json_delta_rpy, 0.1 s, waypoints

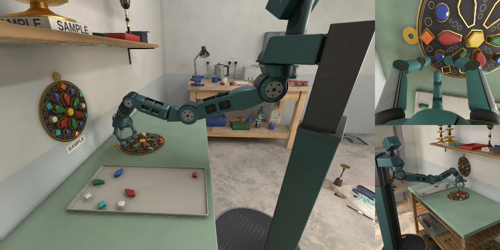R 616 378 44, 2 1 -100, -92 -39 -2, 34, tips 0 -26 152, 22 12 152, -22 12 153. Base. Camera -153 714 478, 63 -66 -40, -72 -69 0

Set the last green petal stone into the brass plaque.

{"arm": {"position": {"x": -25.0, "y": 32.4, "z": 8.9}, "rotation": {"roll": 1.8, "pitch": -3.0, "yaw": 1.7}, "grip": 0.26, "thumb": {"thumb_x": 0.0, "thumb_y": -2.0, "thumb_z": 0.0}, "index": {"index_x": 1.9, "index_y": 1.2, "index_z": 0.0}, "middle": {"middle_x": -2.4, "middle_y": 1.5, "middle_z": 0.0}}, "base": {"forward": 0.3, "left": 0.0, "turn_left": 0.0}}
